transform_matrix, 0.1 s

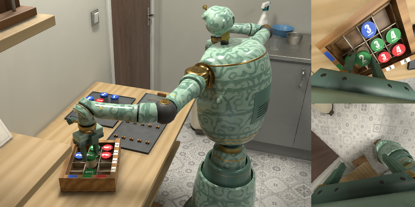R 341 -353 990, 0 0 -100, -100 8 0, 110. L 235 741 951, 0 0 -100, -9 -100 0, 43. Base. Camera -695 1463 1820, 56 -68 -48, -77 -64 1
right matrix: -0.078 -0.997 0.003 0.341 -0.997 0.078 0.000 -0.353 0.000 -0.003 -1.000 0.990; gripper: 0.110
left matrix: 0.996 -0.090 0.002 0.235 -0.090 -0.996 -0.002 0.741 0.002 0.002 -1.000 0.951; gripper: 0.043
base: 0.000 0.000 0.000

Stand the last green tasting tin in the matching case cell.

right matrix: -0.078 -0.997 0.002 0.341 -0.997 0.078 0.000 -0.353 0.000 -0.002 -1.000 0.990
left matrix: 0.996 -0.090 0.003 0.235 -0.090 -0.996 -0.002 0.740 0.003 0.001 -1.000 0.928; gripper: 0.033
